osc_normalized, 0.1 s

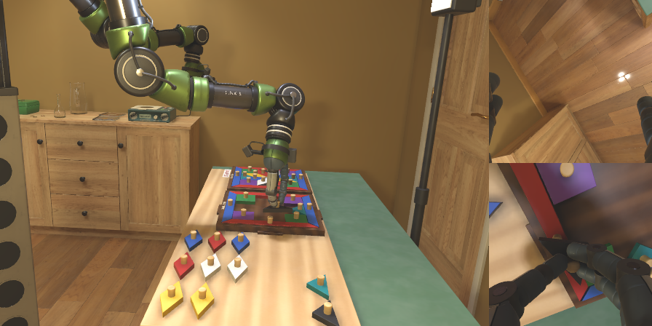R 393 -444 88, 9 4 -99, 90 43 10, 3, tips 0 -11 145, 12 5 146, -12 12 147. L 727 220 256, 48 0 -88, -88 0 -48, 126, tips 0 75 145, 12 -74 147, -12 -74 147. Base. Camera -350 -1049 427, 70 67 -25, 70 -71 4

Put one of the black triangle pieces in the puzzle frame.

[0.008, 0.031, -0.020, 0.000, 0.003, -0.064, 1.00, 0.000, 0.000, 0.000, 0.000, 0.000, 0.000, 0.000, 0.000, 0.000, 0.000, 0.000, 0.000, 0.000, 0.000, 0.000, -1.00, 0.000, 0.000, 0.000, 0.000, 0.000, 0.000, 0.000, 0.000, 0.000, 0.000, 0.000, 0.000]
